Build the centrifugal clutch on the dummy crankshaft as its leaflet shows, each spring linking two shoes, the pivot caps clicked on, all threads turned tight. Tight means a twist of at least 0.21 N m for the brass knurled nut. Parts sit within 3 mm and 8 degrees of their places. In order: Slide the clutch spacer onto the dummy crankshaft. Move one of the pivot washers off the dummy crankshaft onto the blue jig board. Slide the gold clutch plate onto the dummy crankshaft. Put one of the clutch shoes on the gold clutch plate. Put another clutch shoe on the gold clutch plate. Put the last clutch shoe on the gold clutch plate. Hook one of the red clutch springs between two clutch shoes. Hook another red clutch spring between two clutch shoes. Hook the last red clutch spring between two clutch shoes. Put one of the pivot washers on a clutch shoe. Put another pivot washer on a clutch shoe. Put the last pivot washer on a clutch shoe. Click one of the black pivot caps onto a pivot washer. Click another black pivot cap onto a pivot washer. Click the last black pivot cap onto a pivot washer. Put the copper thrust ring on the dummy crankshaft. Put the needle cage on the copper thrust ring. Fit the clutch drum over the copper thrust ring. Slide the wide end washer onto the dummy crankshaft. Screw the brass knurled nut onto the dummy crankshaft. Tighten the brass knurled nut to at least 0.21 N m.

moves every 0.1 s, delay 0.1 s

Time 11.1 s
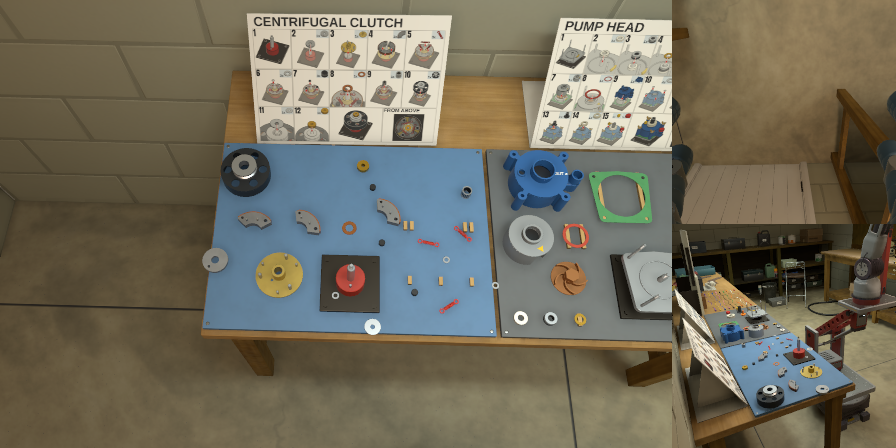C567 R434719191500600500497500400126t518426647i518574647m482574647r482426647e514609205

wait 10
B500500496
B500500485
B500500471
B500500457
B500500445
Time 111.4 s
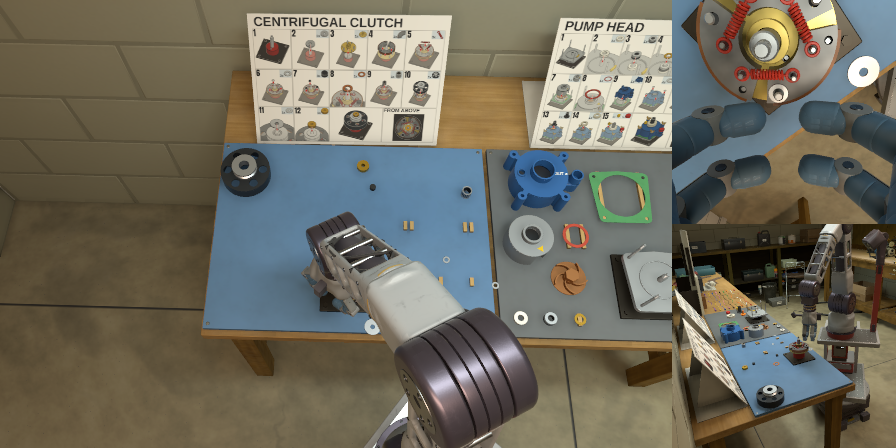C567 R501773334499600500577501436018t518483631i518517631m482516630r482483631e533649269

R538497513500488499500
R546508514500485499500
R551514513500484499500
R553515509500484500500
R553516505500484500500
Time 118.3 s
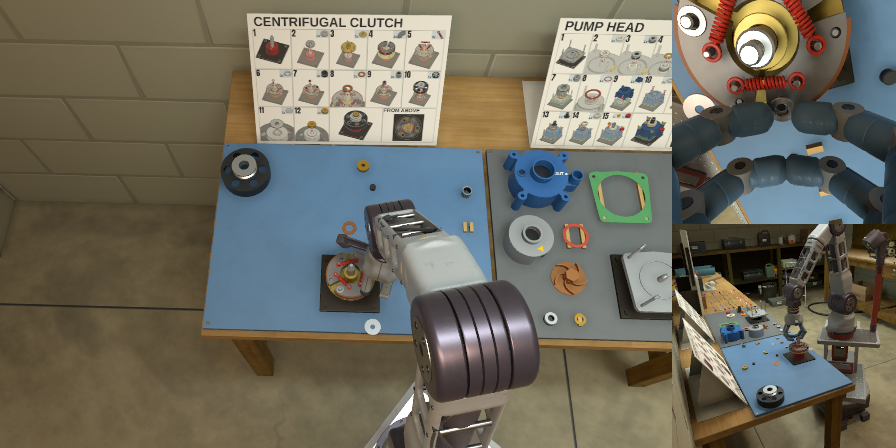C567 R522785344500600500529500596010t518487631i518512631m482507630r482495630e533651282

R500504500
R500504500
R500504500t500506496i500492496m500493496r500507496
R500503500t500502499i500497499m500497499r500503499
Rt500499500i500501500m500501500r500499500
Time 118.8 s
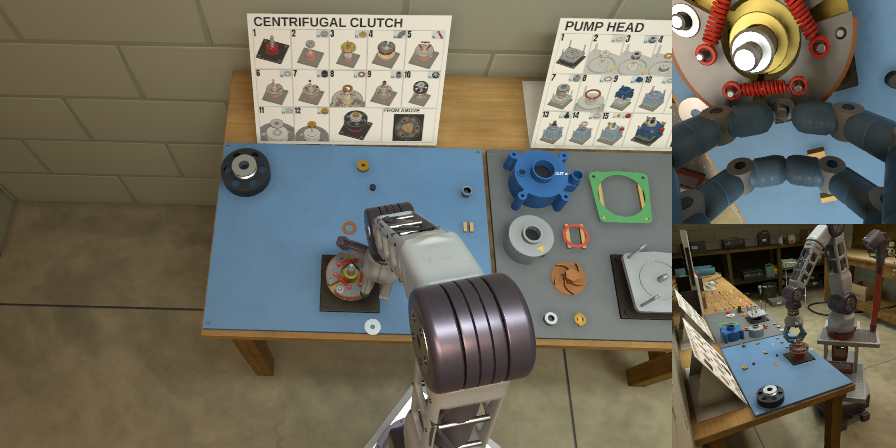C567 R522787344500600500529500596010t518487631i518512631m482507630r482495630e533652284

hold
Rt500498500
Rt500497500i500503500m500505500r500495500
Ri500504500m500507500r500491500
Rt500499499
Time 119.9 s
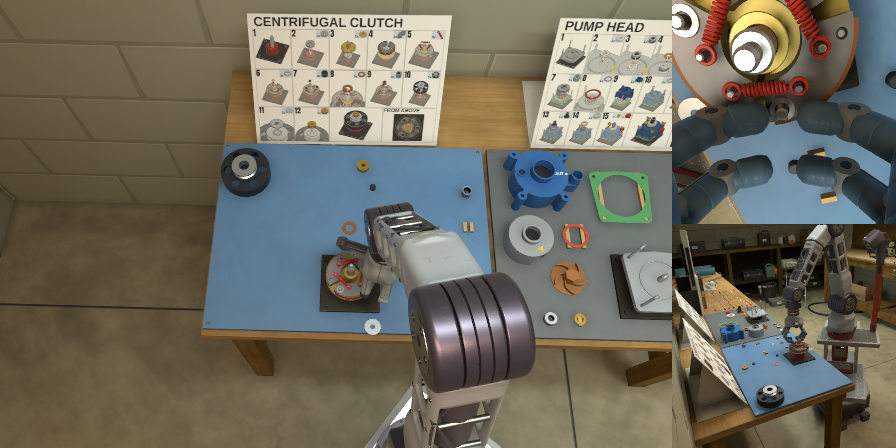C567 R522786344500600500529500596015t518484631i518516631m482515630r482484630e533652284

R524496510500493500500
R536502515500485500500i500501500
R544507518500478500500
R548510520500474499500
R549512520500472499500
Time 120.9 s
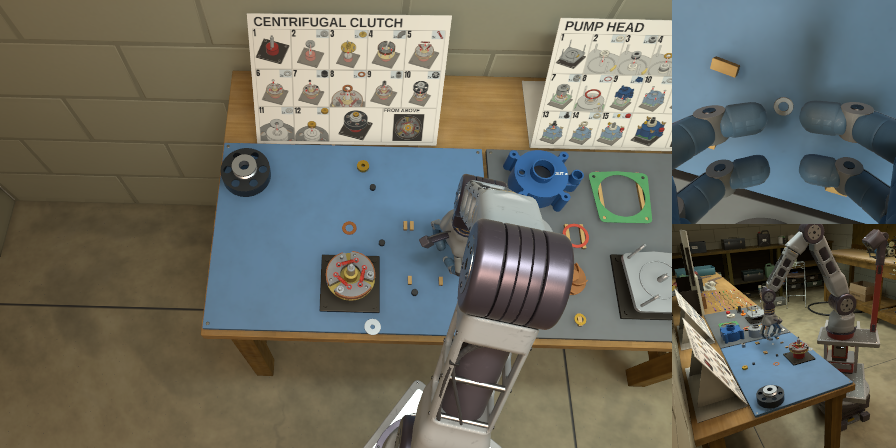C567 R562796360499600500461500592018t518483631i518517631m482517630r482483631e549660304

R503510501
hold
hold
hold
R500507500
R500513500
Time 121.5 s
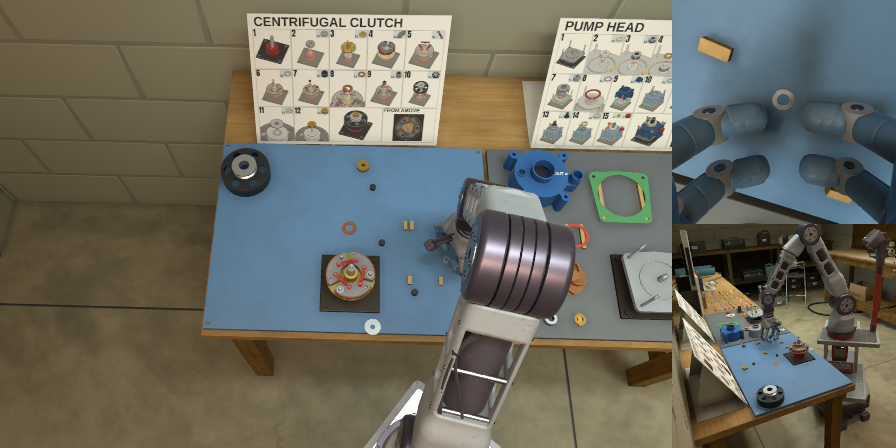C567 R563799361500600500461500592018t518483631i518517631m482517630r482483631e550661306

R500514499
R500509499
R500505500
hold
Rt500503500i500497500m500497500r500503500
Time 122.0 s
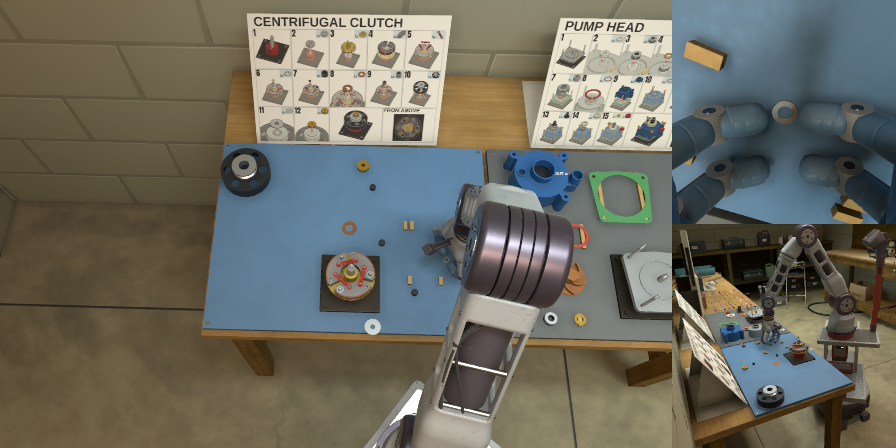C567 R563803361500600500461500592017t518483630i518517630m482517630r482483630e551663309

Rt500505500i500495500m500496500r500504500
Rr500504500
Rt500503501i500496501m500496501r500504501
Rt500498501i500500501m500496501r500504501
Rt500498500m500496500r500504500
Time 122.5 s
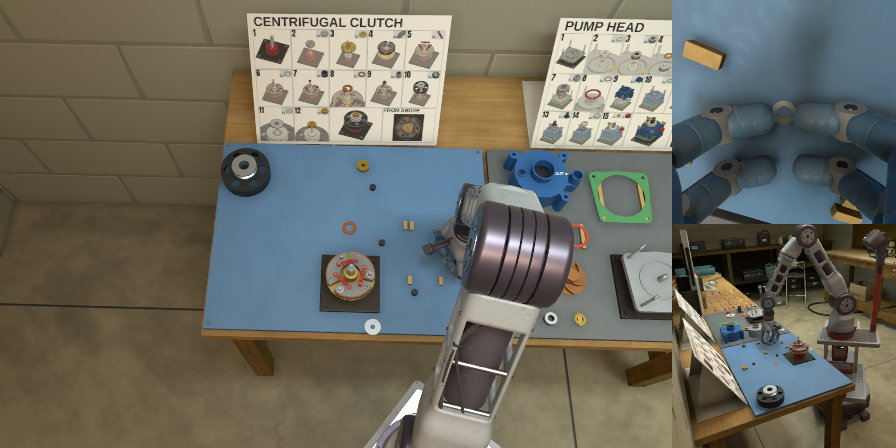C567 R563803361500600500461500592010t518487631i518513631m482511631r482488631e551663309

Ri500501500m500495500r500505500
Rm500495500r500505500
Rm500496500r500504500
Rt500502499i500498499m500499499r500501499
Rt500505498i500493497m500495497r500505497
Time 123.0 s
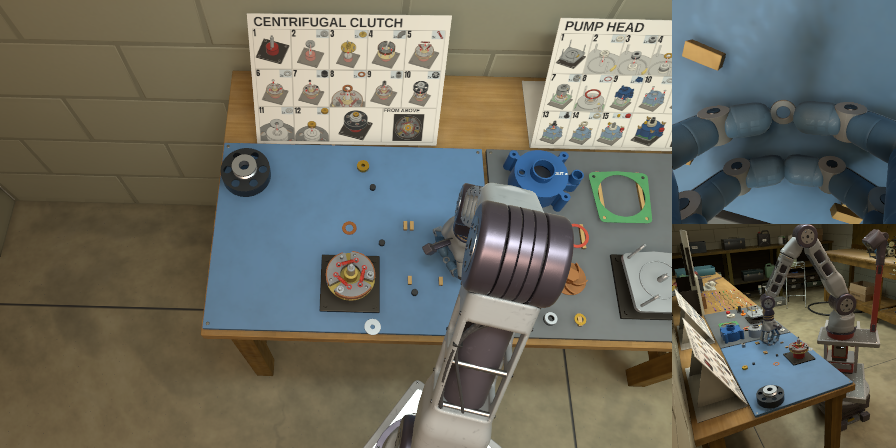C567 R563803361500600500461500592011t518486630i518513630m482507630r482493630e551663309

Rt500507497i500490495m500492495r500508495
Rt500507497i500489495m500491495r500509495
hold
hold
R498494500
R495487500500498500500
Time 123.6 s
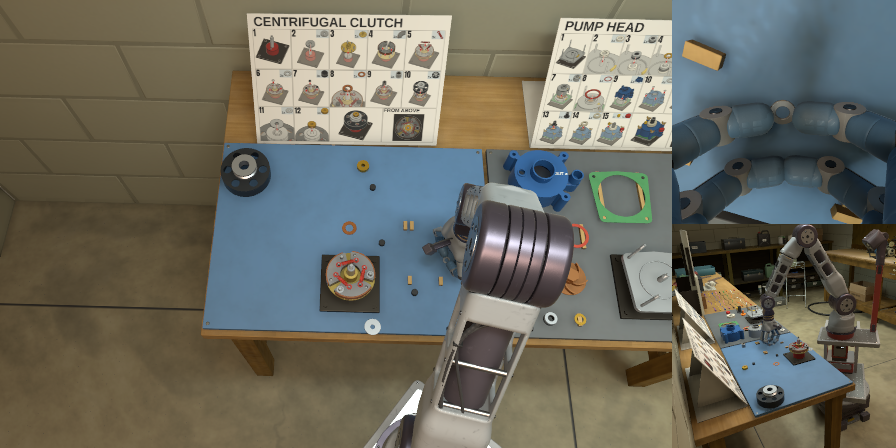C567 R563803361500600500461500592010t518487630i518513630m482506629r482494629e551662309

R484481500500492500500
R473479500500484500500
R465479498500477500500
R461482499500473500500
R459484499500472500500
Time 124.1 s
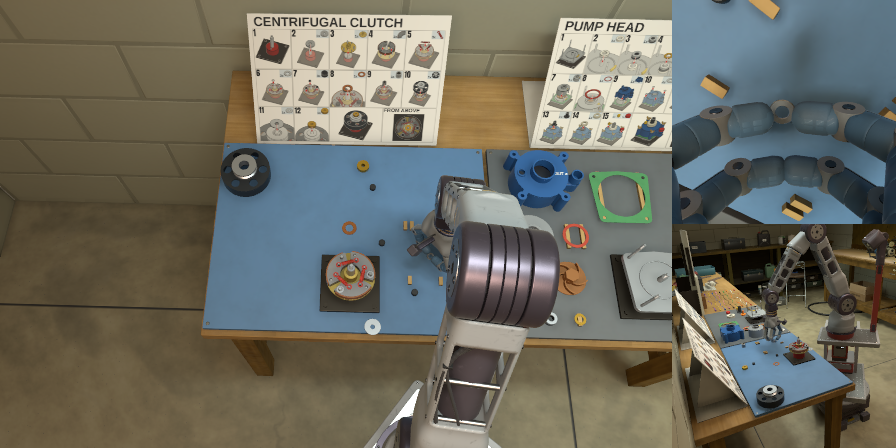C567 R548792360500600500434500575010t518487631i518513630m482506629r482494629e542657300

R459485499499471500500
R459486499499471501500
R459487499500471501500
R458487499500471501500
R458488498500472501500
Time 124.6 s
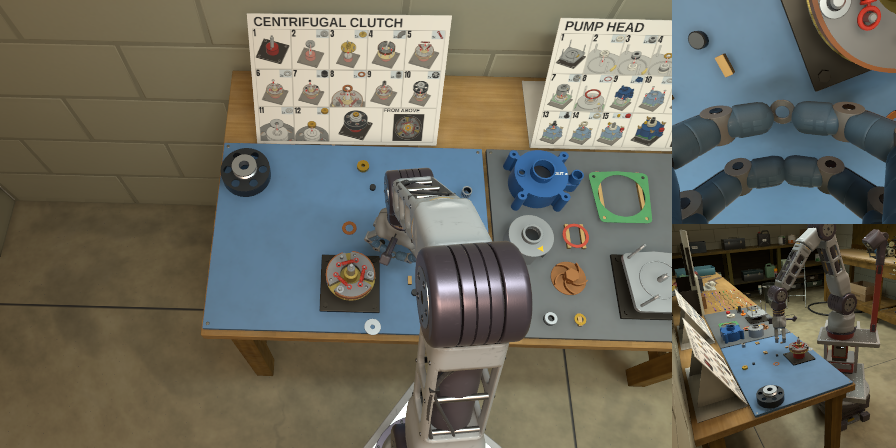C567 R526785360500600500404500529010t518487631i518513630m482506629r482494629e534655294

R458489499500472501500
R458490499500472500500
R460494499500475500500
R466498498500480501500
R477504500500488501500
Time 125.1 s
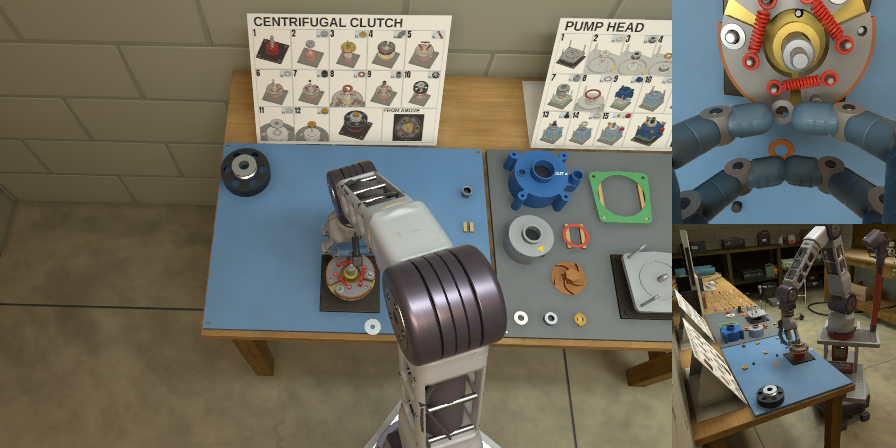C567 R504780359500600500402500482010t518487631i518513630m482506629r482494629e526655292

R489509500500495501500
R496508500
hold
R500500500500500500500
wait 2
R501501500
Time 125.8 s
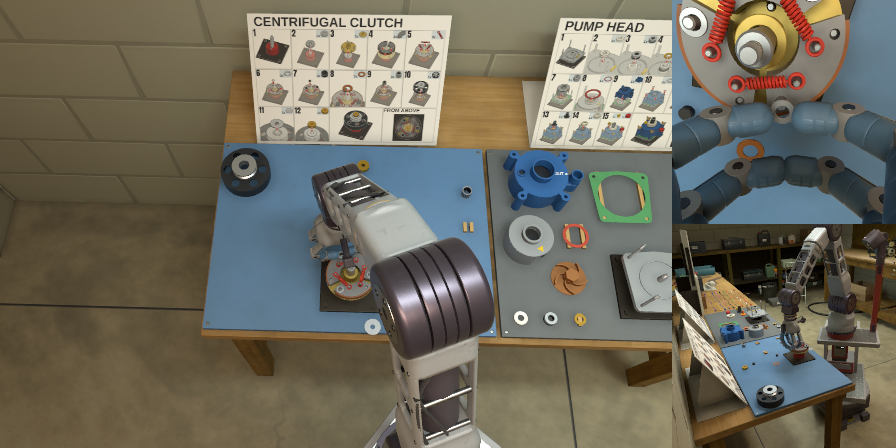C567 R501783359500600500403500477010t518487631i518513630m482506629r482494629e525656294

R501503500
R501504500
R500504500
R500505500
R500505500
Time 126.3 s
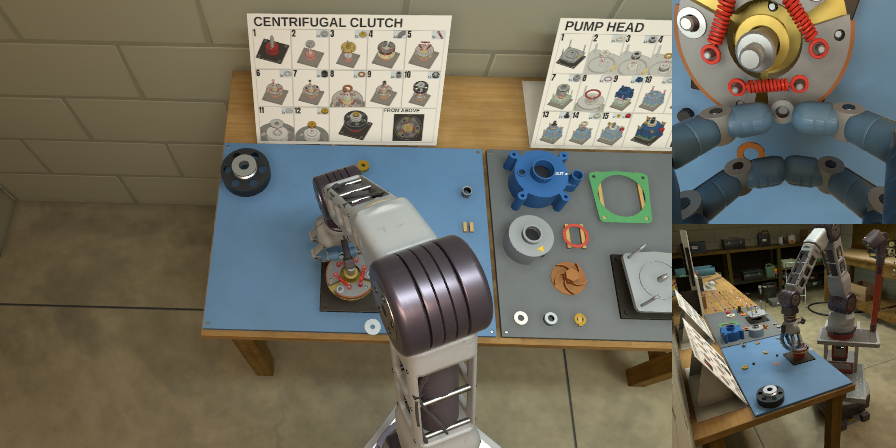C567 R502785359500600500403500478010t518487631i518513630m482506629r482494629e524656296

R500505500
R500504500t500506496i500492496m500493496r500507496
Rt500502499i500497499m500498499r500502499
Rt500499500i500501500m500501500r500499500
R500500500
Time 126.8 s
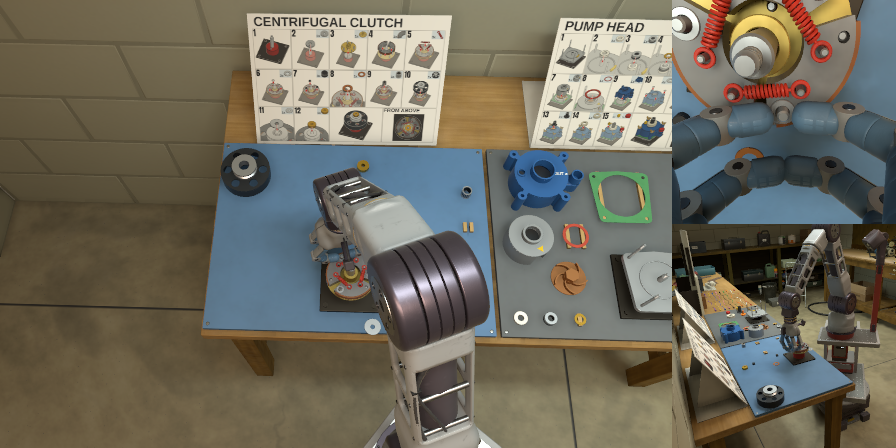C567 R502787359500600500403500478010t518487631i518513631m482506630r482493630e524657297

Rt500498500m500501500r500499500
Rt500497500i500504500m500506500r500494500
Rm500508500r500493500
Rt500499500i500502500m500507501r500494501
Rr500496501
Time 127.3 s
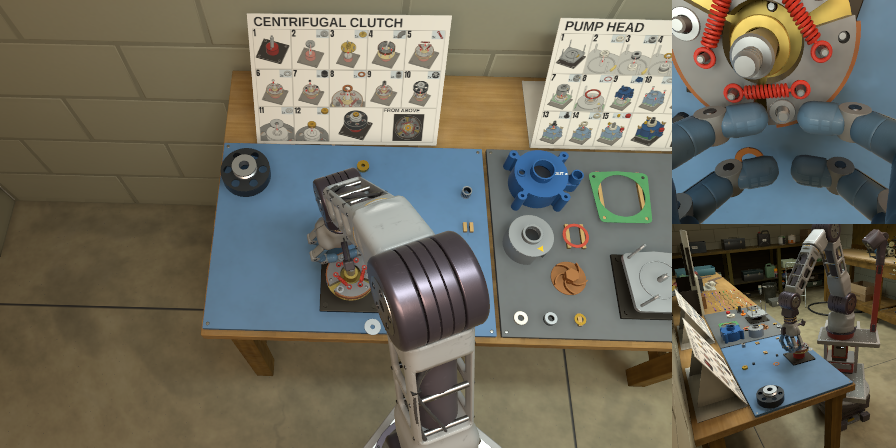C567 R502787359500600500403500478017t518484631i518516630m482514630r482487630e524657297

Rt500501500i500499500
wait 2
R500493500t500499500i500501500m500502500r500498500
R501487501
R505483503
R510486507i500501500
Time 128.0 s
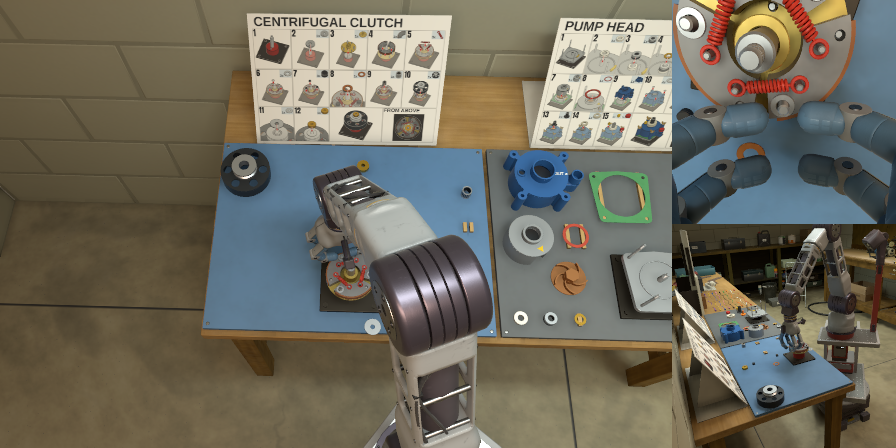C567 R502783359500600500403500478017t518484631i518516630m482517631r482483630e525656294

R519496512
R527508518
R532519521
R534525521
R529528519
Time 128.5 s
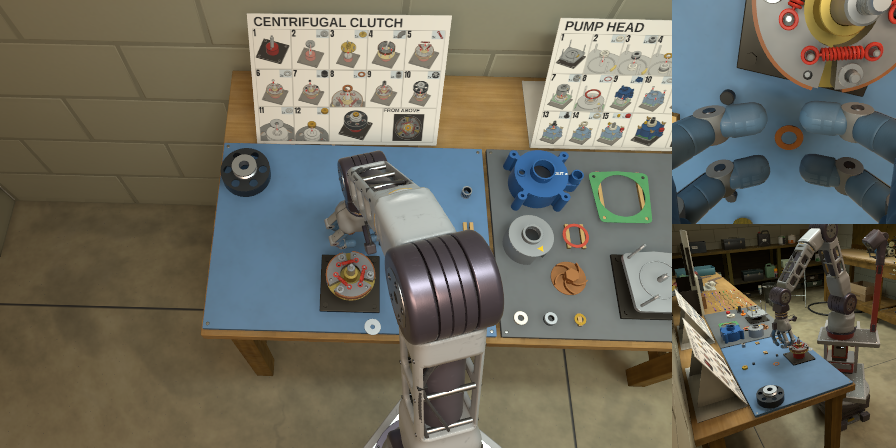C567 R515786368499600500403499478018t518483631i518517631m482517631r482483630e530659303

R522526515
R513522508
R506517503
R501510501
R500503500
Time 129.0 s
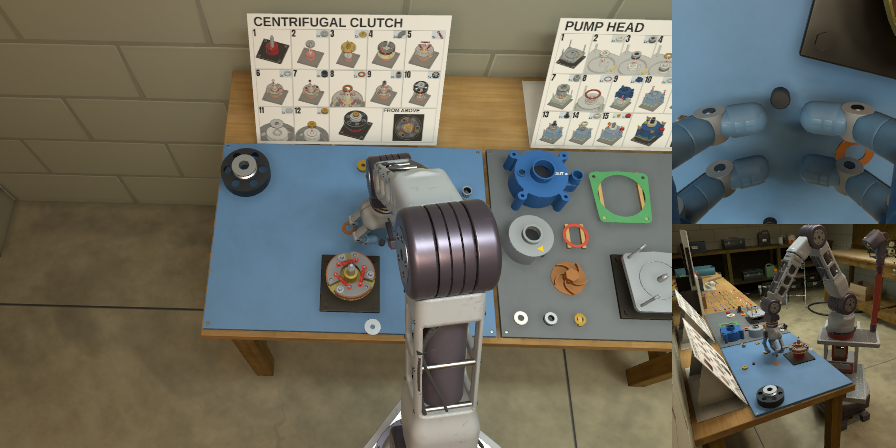C567 R523798373500600500403500477018t518483631i518517631m482517631r482483630e531664312

hold
hold
R500507500
R500513500
R500513500
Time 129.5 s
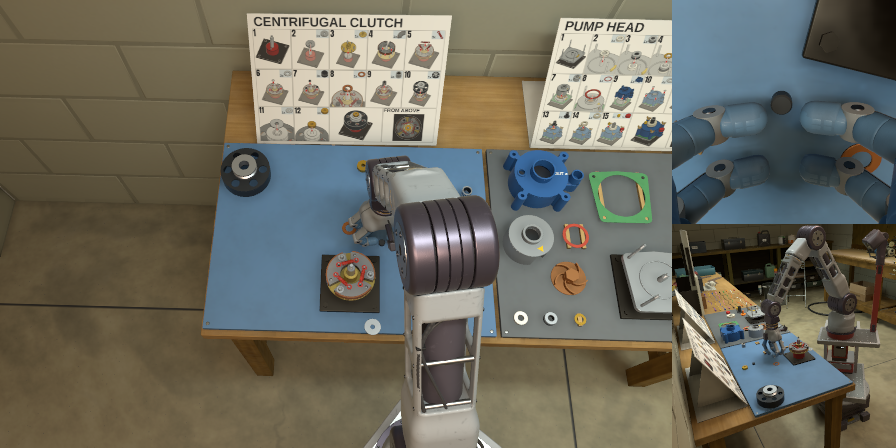C567 R523801373500600500403500478018t518483631i518517631m482517631r482483630e531665314

R500508500
hold
hold
Rt500502500i500498500m500498500r500502500
Rt500505500i500495500m500495500r500505500
hold
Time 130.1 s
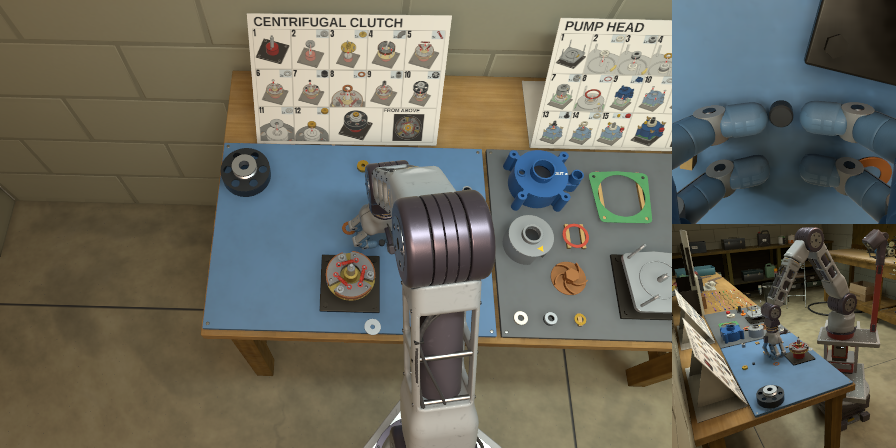C567 R523803373500600500403500478016t518485631i518516631m482516631r482484630e531666315

Rt500504500i500495500m500495500r500505500
Rt500498500i500500499m500495500r500505500
Rm500495500r500505500
Ri500500499m500495500r500505500
Rm500495500r500505500
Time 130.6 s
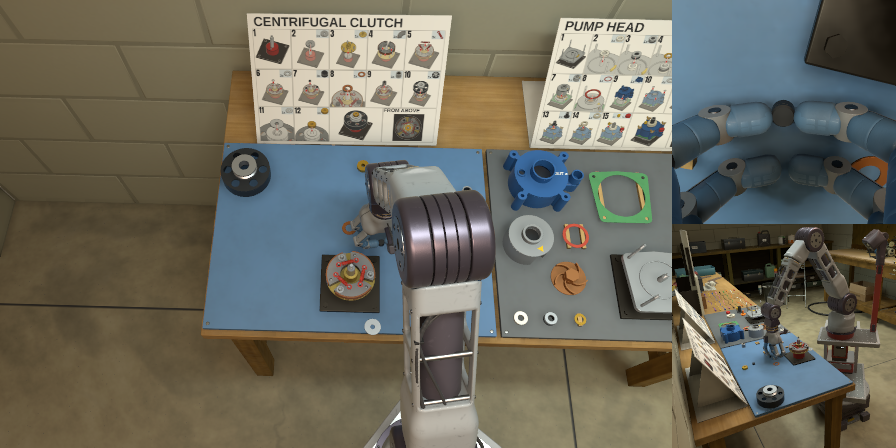C567 R523803373500600500403500478013t518486631i518514630m482509631r482491631e531666315

Rt500504499i500496499m500496498r500503498
Rt500508497i500490496m500492495r500508495
Rt500510495i500487493m500489492r500511492
hold
Ri500487493m500489493r500511493
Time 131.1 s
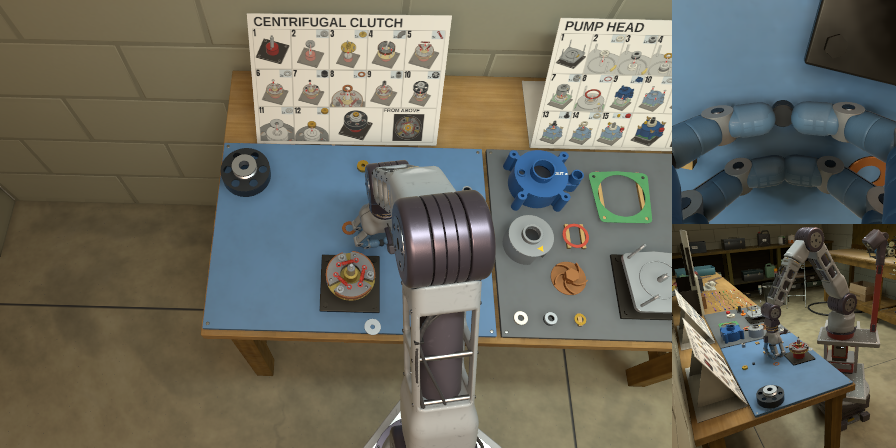C567 R523803373500600500403500478009t518488630i518512630m482506630r482494630e531666315

hold
hold
R500494500
R500487500
R498477498
R494470496
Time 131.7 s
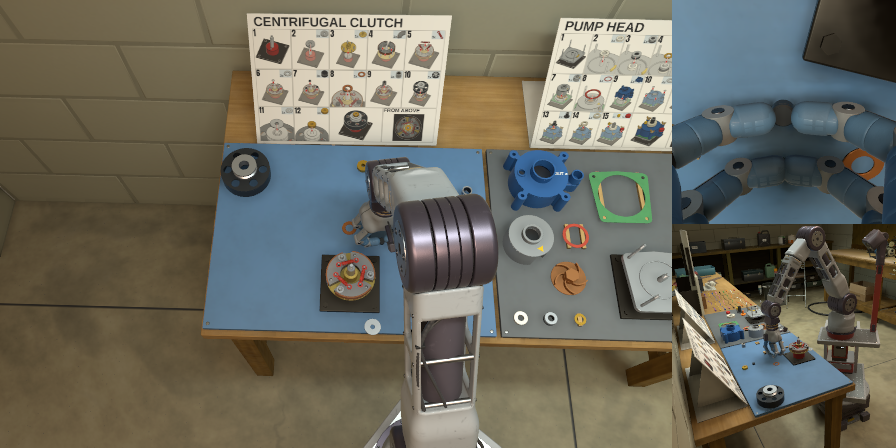C567 R523797373500600500403500478008t518488630i518512630m482506630r482494630e531663311

R486467491
R477470486
R470475480
R466482478
R468488480
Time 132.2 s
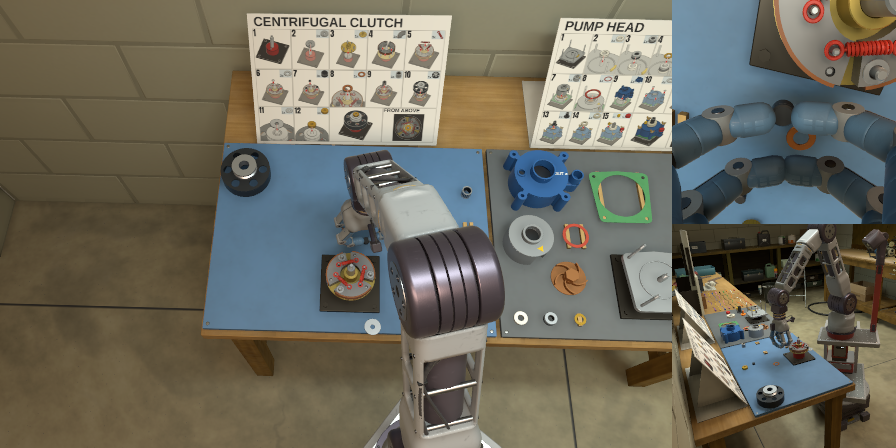C567 R510783364500600501403500478008t518488630i518512630m482506630r482494630e528656297

R474493483
R483499488
R490504494
R496504498
R499502499
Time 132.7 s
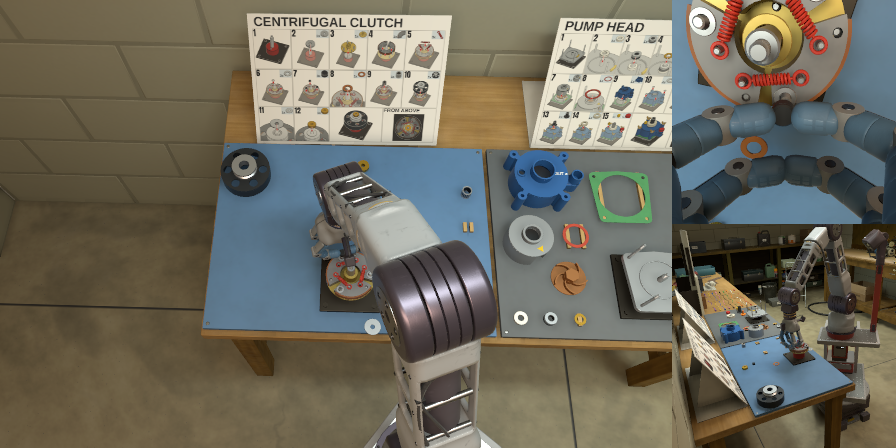C567 R502782359500600500403500477008t518488630i518512630m482506630r482494630e525655294

hold
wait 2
R500501500
R500502500
R500503500
R500504500
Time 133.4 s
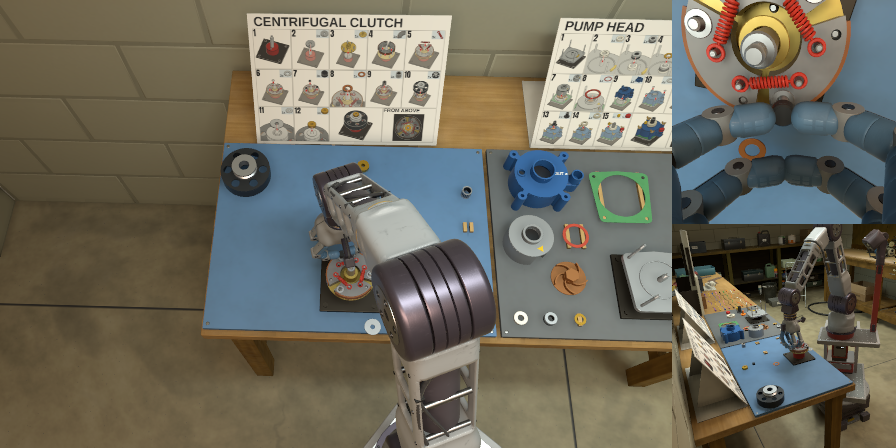C567 R502783359500600500403500478008t518488630i518512630m482506630r482494630e525656294

R500505500
R500505500
R500504500
R500504500
hold
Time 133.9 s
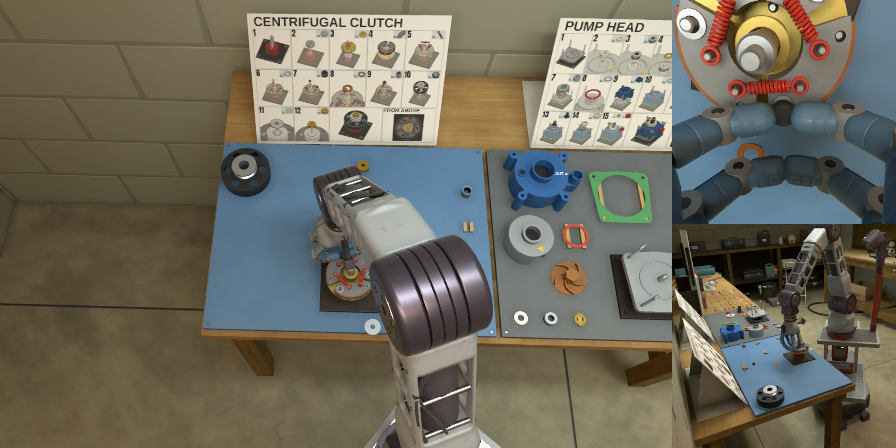C567 R502785359500600500403500478008t518488630i518512630m482506630r482494630e524656296

R500501500
hold
hold
R500502500t500509495i500484490m500487491r500513491
R500504500t500510495m500486491r500514491
R500506500
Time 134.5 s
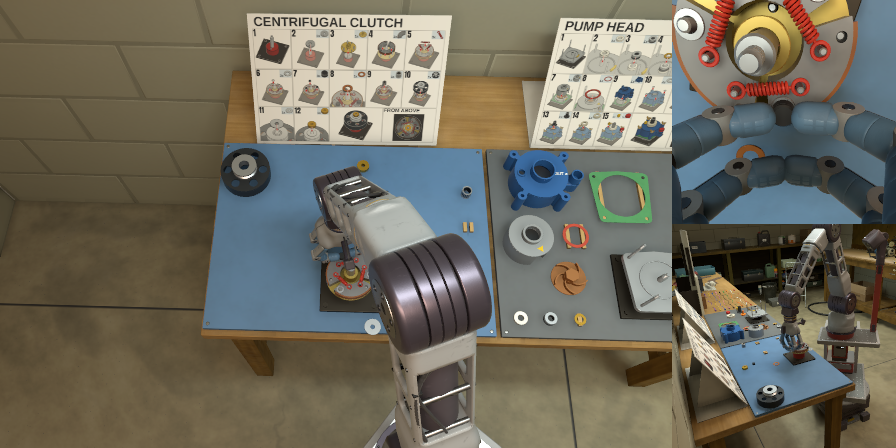C567 R502786359500600500403500478008t518488630i518512630m482506630r482494630e524656296

R500507499
R500507499
hold
hold
hold
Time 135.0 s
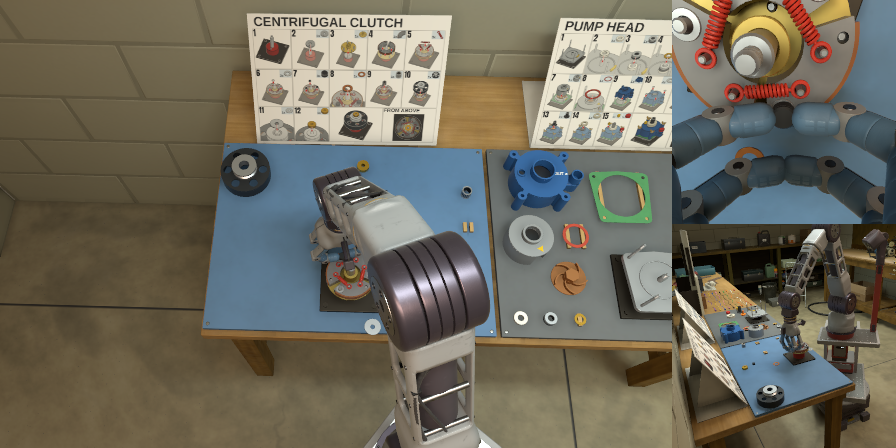C567 R502786359500600500403500477009t518488630i518513629m482506630r482494630e524657297

R500501500
R500498500t500507496i500488494m500489493r500511493
R500498500t500503498i500495498m500496498r500504498
Rt500500499i500500499m500500501r500500501
R500499500500500500500t500499500i500501499m500501500r500499500
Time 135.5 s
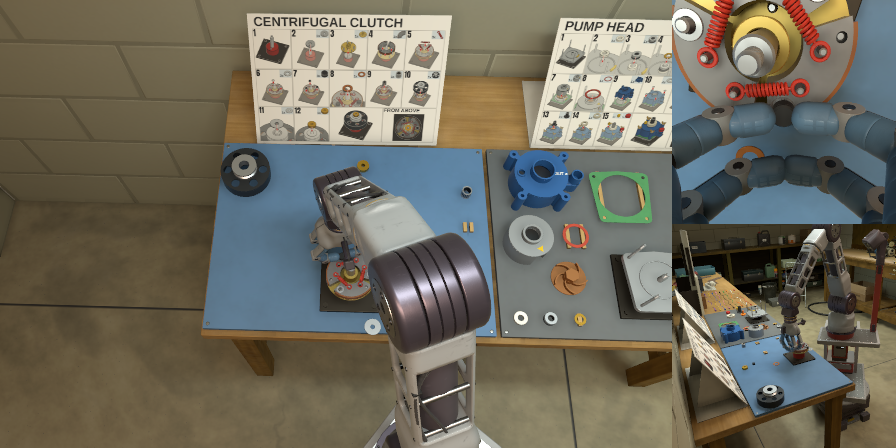C567 R502786359500600500403500477009t518488630i518513630m482506630r482494630e524656296

Rt500499500
R500500500t500499500i500501500m500501499r500499499
Rt500496499i500503500m500503499r500497499
Rt500496500i500504500m500503500r500497500
Rt500498500m500504500r500496500
Rt500501501i500501501m500506501r500494501
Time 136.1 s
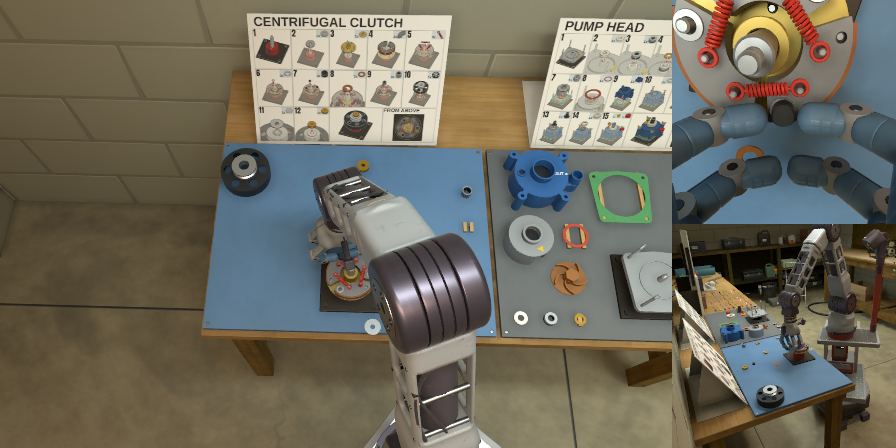C567 R502786359500600500403500477018t518483630i518517629m482510630r482490630e524656296

hold
Ri500499501
Ri500498501
hold
Ri500499500
R500499500t500499500i500501500m500502500r500498500
R500493500
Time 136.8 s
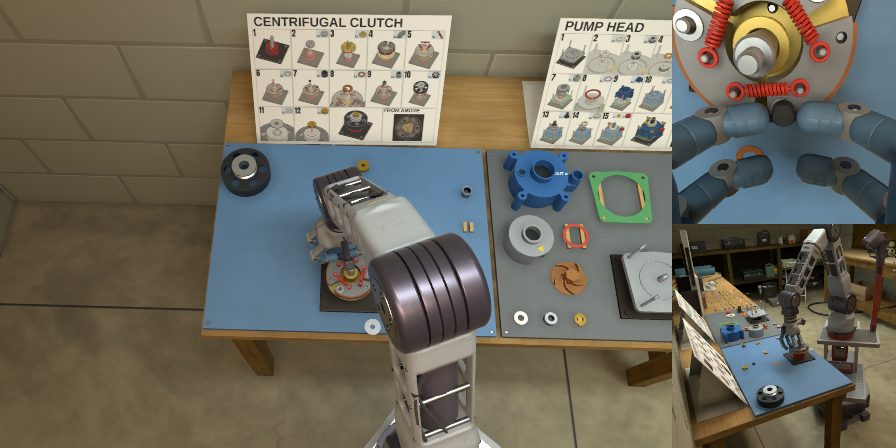C567 R502786359500600500403500477015t518485631i518515631m482515631r482485631e524656296

R501487502500502500500
R504484507500509500500t500499500i500501500
R508486514500517500500
R511492520500524500500
R512499522500528500500
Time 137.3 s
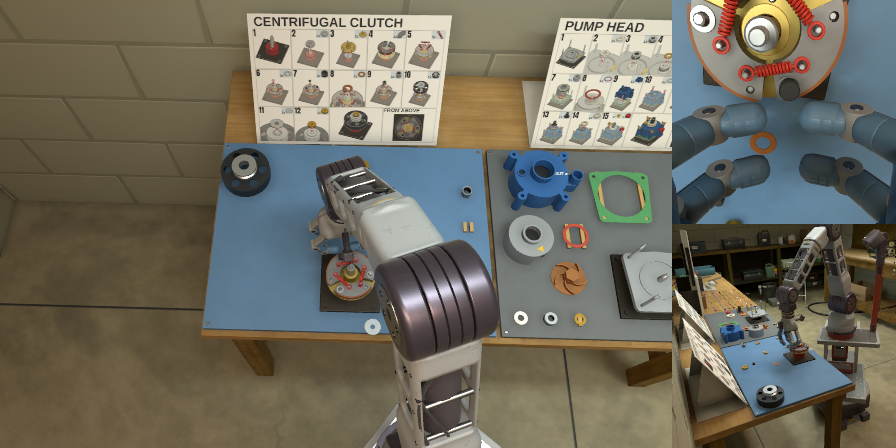C567 R504779363500600500400500495018t518483631i518517631m482517631r482483631e526656295

R512503523500530500500
R513505523500530500500
R513507523500530500500
R513508522500531499500
R512508522500531499500
